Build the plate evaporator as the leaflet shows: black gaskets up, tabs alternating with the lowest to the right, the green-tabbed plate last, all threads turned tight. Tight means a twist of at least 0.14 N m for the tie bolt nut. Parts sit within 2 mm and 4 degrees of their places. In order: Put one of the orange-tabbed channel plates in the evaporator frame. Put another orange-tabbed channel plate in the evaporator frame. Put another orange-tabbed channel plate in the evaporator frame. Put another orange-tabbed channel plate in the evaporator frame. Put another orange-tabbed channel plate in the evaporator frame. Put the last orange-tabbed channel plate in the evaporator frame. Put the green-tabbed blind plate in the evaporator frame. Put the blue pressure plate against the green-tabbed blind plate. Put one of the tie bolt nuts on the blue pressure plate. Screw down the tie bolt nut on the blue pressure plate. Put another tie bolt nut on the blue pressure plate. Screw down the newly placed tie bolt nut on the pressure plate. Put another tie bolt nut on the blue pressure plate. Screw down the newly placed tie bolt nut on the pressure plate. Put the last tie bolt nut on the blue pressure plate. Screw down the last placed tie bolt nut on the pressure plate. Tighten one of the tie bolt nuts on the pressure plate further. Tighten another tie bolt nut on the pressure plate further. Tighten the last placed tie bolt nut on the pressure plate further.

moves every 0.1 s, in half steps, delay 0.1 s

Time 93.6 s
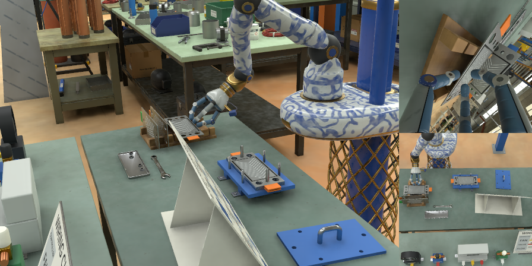C521 R496653689426562473442421479026t500479647i519510646m482510646e542542668

R502454496506500483500t500485500i513508500m486508500
R481466480512500464500t500483500i515509500m485509500
R463484469517500445500t500482500i516510500m484510500e568440482
R457492472520500445500t500482500i516510500m484510500e541466488
R457490478521500452500t500481500i517510500m483510500e513500468
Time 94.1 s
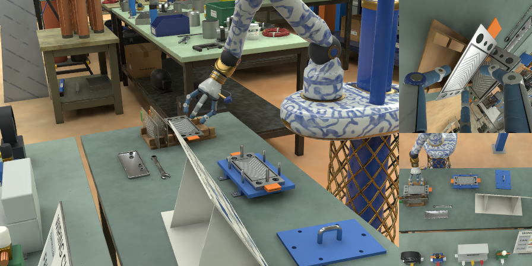C521 R492647684447582479422443472069t500457647i537521647m463521646e555528666

R455494476519500454500t500482500i517510500m483510500e486542422
R454500469521500447500t500482500i517510500m483510500e464584390
R457504466523500443500t500483500i516509500m484509500
R471510478519502454500t500488501i513508500m487508500
R483516488512502469500t500491500
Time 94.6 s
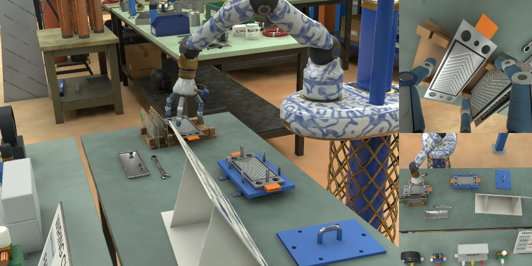C521 R482648678493600498406493466131t500427647i564537647m436537647e549545646

R493514493505500485500t500493500
hold
Rt500499500
hold
R500502500
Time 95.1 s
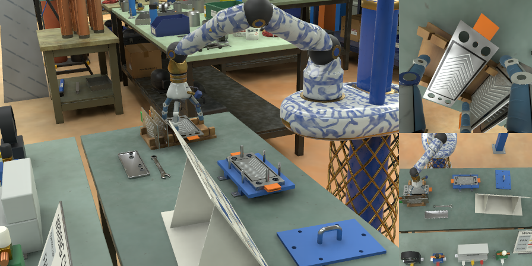C521 R481649677500600500406500466141t500421647i567539647m433539647e546550645

R500514497500504500500
R499524496500506500500
R499528496
R499526499500502500500
R500524500
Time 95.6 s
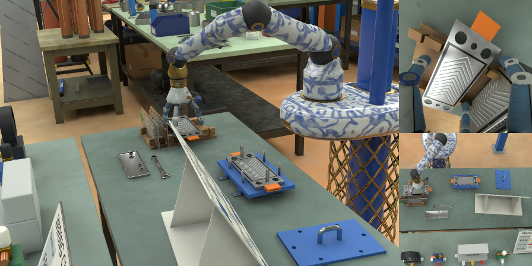C521 R481655677500600500405500468140t500422647i567539647m433539647e545553645

R500522500
R500514500
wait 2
Rt500502500i499499500m502498500
Rt500508500i494496500m507496500
Rt500511500i491494500m510494500
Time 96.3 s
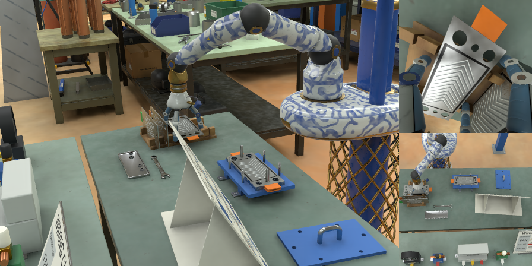C521 R481658677500600500405500469135t500424647i565538647m435538647e544555644

Rt500510499i491495499m509494499
Rt500507499i491495499m509495499
Rt500494500i495497500m504497500
Rt500498501i498498501m503498501
Rt500502502i496497502m505496502
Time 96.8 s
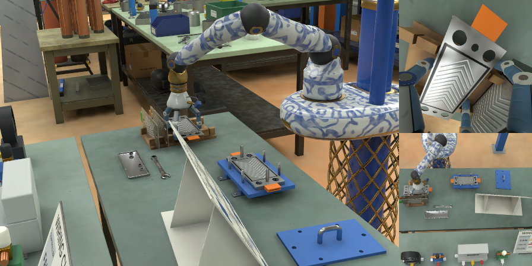C521 R481658677500600500405500469117t500428647i555532647m445532646e544555644

Rt500509501i492495501m509494501
hold
Rt500508500
hold
hold
R501488501
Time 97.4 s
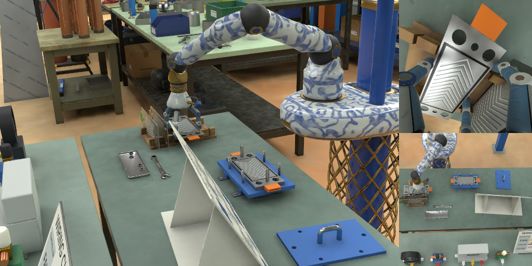C521 R481658677500600500405500469109t500430646i550531647m450531647e544555644

R501476501
R501460499
R501446499
R500426500
R503414500500498500500
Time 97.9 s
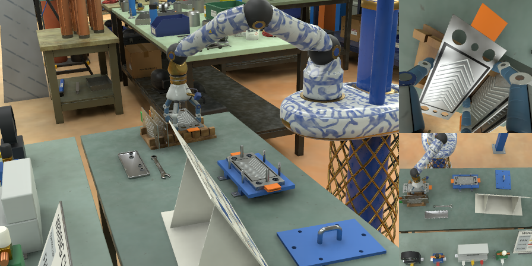C521 R481646677500600500405500469109t500430646i550531647m450531647e547549644

R512422486500484500500
R522444471501466499500
R532472455501448499500
R540492443501438499500e543462490
R545502437501432499500
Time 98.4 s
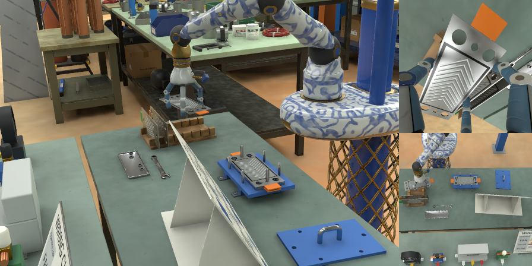C521 R487634668500600500421500438109t500430646i550531647m450531647e557538643

R545502437501430499500
R545502437501430499500
R544502436500430500500
R545502437500430500500
R545504437501432499500
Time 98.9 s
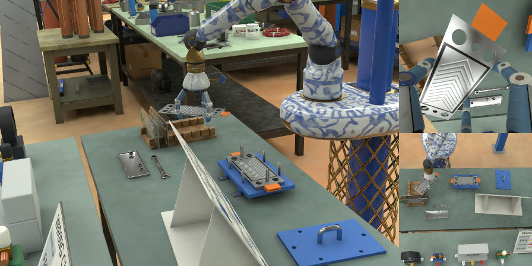C521 R498635653500600500469500405109t500430646i550531647m451531647e567532641

R545504437501432499500
R545502437501432499500
R545502437500430500500
R547502436500430500500e534490489
R545502437500432500500e537496478
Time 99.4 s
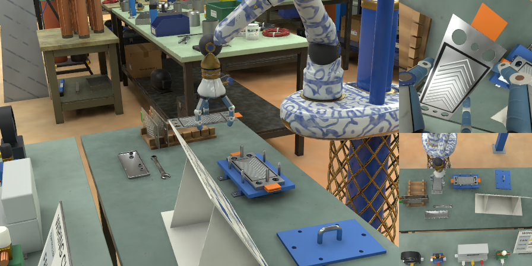C521 R512636635500600500538500408109t500430646i550531647m451531647e578526640

R547504439501432499500e536498480
R547504439500432500500e534498481
R544502439500432500500
R545502437500430500500e531498487
R545502437500430500500e531500487
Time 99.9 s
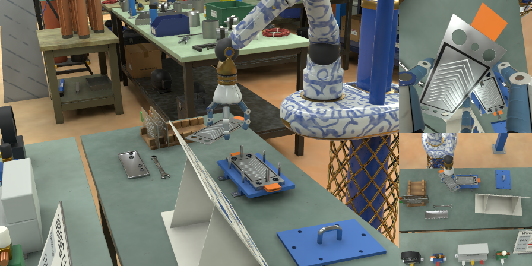C521 R522637620500600500582500443109t500430646i550531647m451532647e585525636

R547502436500430500500e533502482
R547502436500430500500e531504484
R547504439500432500500e530506482
R544504442499434501500e529506484
R537508449499442501500e519506488
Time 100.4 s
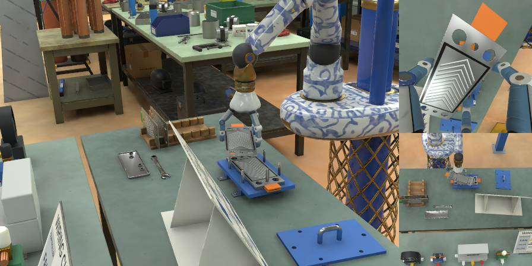C521 R536638603500600500600500510109t500430646i550531647m451531647e595527631

R529516461500456500500e513510485
R517524478500474500500e509516478
R507528490
R500520497499498501500
hold
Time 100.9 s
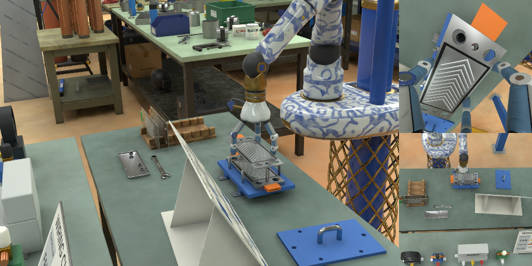C521 R540644597500600500595500531109t500430646i549531647m451531647e596530626

hold
hold
R501500499499500499500
R503504497500500497500
R503508497500498494500
R501510499
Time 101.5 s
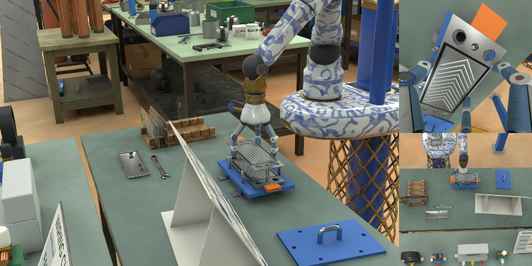C521 R540645596502600500595498532109t500430646i549531647m451531647e595531626

R500512500
R500512500
R500510500
R500510500
R501510501
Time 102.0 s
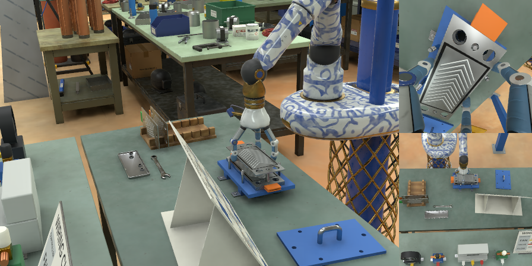C521 R540648596503600500595497532108t500430646i549531647m451531647e594532625

R501512501
R500512500
R500510500
R500510500
R501510501
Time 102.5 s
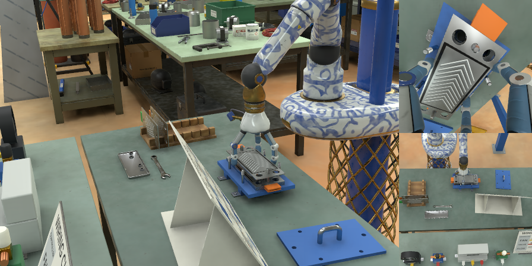C521 R540652596503600500595497532108t500430646i549531647m451531647e593534623

R500510500
R500508500
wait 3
R500500500i499496500m502496500
Rt500504501i503499500m497499500
Rt500501501i509502500m491503500
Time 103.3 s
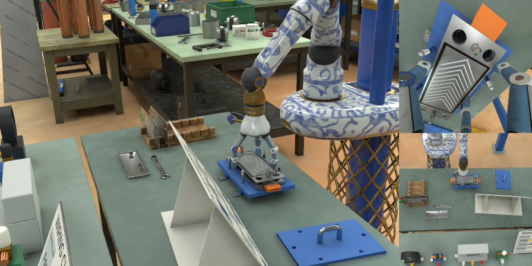C521 R540654596503600500595498532108t500430646i549531647m451531647e592535622

Rt500499500i512504499m488504499
Ri512504499m488504499
Ri509503499
Ri503501499m497501499
Ri499500500m501500500
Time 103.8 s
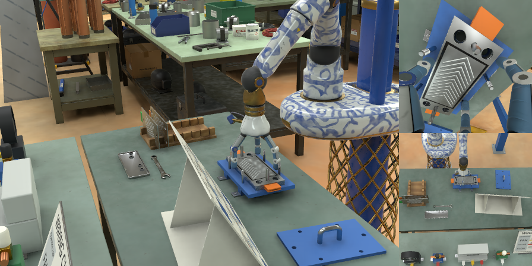C521 R540653596503600500595498532128t500429646i563536647m438536646e592535622

R501494501m501500500
R501480501
R500464500
R500452500
R500450500
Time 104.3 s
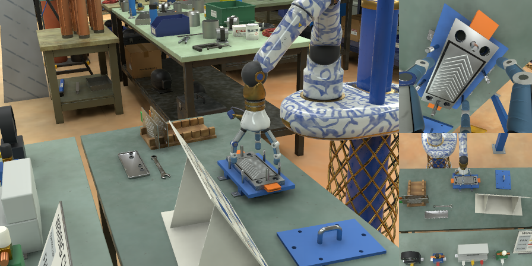C521 R540647596503600499595498532127t500429646i562536647m438536646e594532625

R500456500
R500468500
R499484501
hold
hold
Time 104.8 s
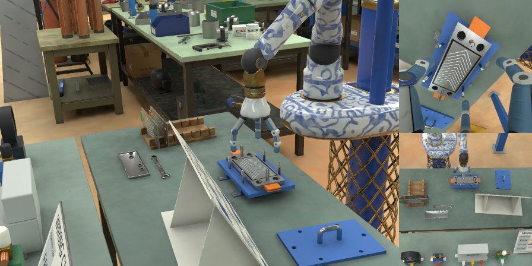C521 R540640596503600500595498532127t500429646i562536647m438536646e596529628

hold
R485498517t500504500i496498500m504497500
R467494535t500510500i491495500m509494500
R448492555t500512500i490494500m511493500
R436492569501500501500t500509500i490494500m511494500
